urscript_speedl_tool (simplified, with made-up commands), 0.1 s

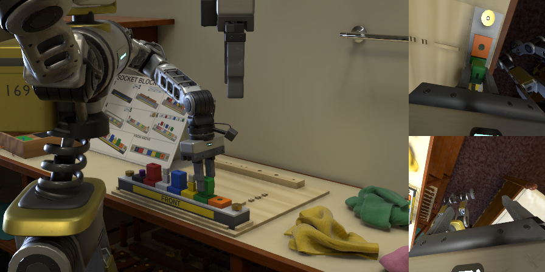R 40 132 834, 0 100 0, 0 0 -100, 110. L 2 491 1445, 8 100 -6, -69 1 -73, 25. Base. Camera 1361, 0 24 97, 100 0 0

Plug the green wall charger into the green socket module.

right: speedl(in_tool([0.000, 0.000, 0.000, 0.00, 0.00, 0.00]), a=5)
right: rq_move(0)
left: speedl(in_tool([-0.006, -0.007, 0.031, 0.00, 0.00, 0.00]), a=5)
left: rq_move(252)
set_base([0.000, 0.000, 0.00])
